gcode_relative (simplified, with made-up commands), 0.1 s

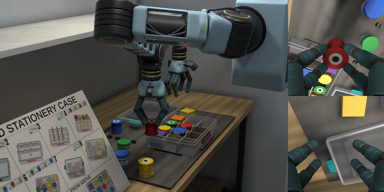R 481 -245 111, 0 0 -100, 18 98 0, 52, tips 19 -34 131, 19 34 131, -19 34 131, -19 -34 131. L 358 145 134, 1 0 -100, 88 47 1, 24, tips 19 19 131, 19 -21 131, -19 -21 131, -19 20 131. Base. Camera -291 1129 580, 54 -79 -30, -83 -56 -1

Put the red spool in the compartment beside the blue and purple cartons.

T1 G91 G1 X0.0 Y0.0 Z0.0 A0.0 B0.0 C0.0 S52.5
T2 G91 G1 X-6.3 Y-15.1 Z-0.4 A0.7 B-0.1 C-4.1 S9.0
